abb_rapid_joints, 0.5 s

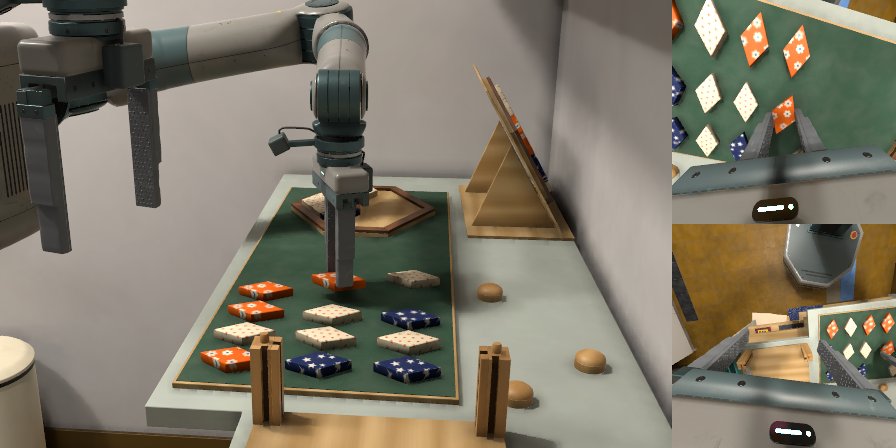R joints 120 46 -91 118 -62 98 -107, 475 -218 263, 0 0 -100, 0 100 0, 128. L joints 102 45 -105 116 -86 81 -73, 541 217 50, 0 0 -100, -61 80 0, 40. Torso joints 589. Base. Camera 940 -812 500, -35 88 -32, 93 37 0
T_ROB_R: MoveAbsJ [119.8,46.3,-91.4,118.0,-62.3,97.8,-106.7], vmax, fine, tool0;
T_ROB_R: g_MoveTo 128.0;
T_ROB_L: MoveAbsJ [101.8,44.6,-104.8,116.1,-85.5,80.6,-72.7], vmax, fine, tool0;
T_ROB_L: g_MoveTo 39.8;
Set_torso [589.3];
Set_base [0.0,0.0,0.0];

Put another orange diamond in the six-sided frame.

T_ROB_L: MoveAbsJ [105.2,58.1,-105.7,118.1,-84.4,83.9,-89.0], vmax, fine, tool0;
T_ROB_L: g_MoveTo 0.0;
